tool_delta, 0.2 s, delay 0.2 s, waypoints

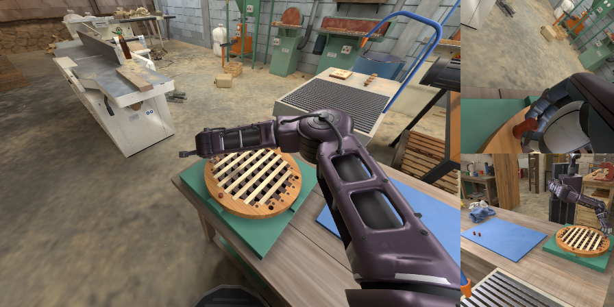R -71 448 435, 1 99 10, -2 -10 99, 7, tips 13 30 104, 20 52 105, 5 46 105, -8 36 47, -19 35 43. Base. Camera 537, 0 70 71, 100 0 0

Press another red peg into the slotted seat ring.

R501499503500500500493t501511497i499490497m500498499r500500500l501499501 B500500500
